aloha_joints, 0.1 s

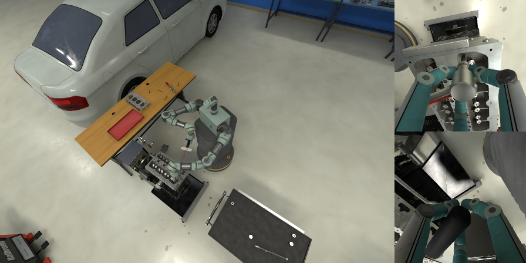R joints 98 16 -97 139 113 -106 30, 334 -39 919, 23 2 -97, -59 80 -12, 4, tips 0 -10 147, 9 5 146, -8 5 147. L joints 96 23 -85 59 124 -117 -68, 658 202 988, 11 5 -99, 79 60 12, 14, tips 0 23 146, 11 -6 146, -9 -4 145. Torso joints 321. Base. Camera 645 712 2515, -24 -44 -87, -79 61 -9
[1.671, 0.395, -1.482, 1.028, 2.159, -2.041, -1.187, 0.10, 0.000, 0.023, 0.146, 0.011, -0.006, 0.146, -0.009, -0.004, 0.145, 1.715, 0.286, -1.693, 2.434, 1.979, -1.849, 0.521, 0.03, 0.000, -0.010, 0.147, 0.009, 0.005, 0.146, -0.008, 0.005, 0.147, 0.321, 0.000, 0.000, 0.000]

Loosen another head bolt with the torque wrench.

[1.664, 0.393, -1.481, 1.025, 2.154, -2.036, -1.190, 0.20, 0.001, -0.010, 0.126, -0.022, 0.019, 0.111, 0.020, 0.018, 0.116, 1.706, 0.284, -1.701, 2.431, 1.967, -1.851, 0.524, 0.02, 0.000, -0.007, 0.145, 0.008, 0.006, 0.147, -0.009, 0.002, 0.146, 0.322, 0.000, 0.000, 0.000]
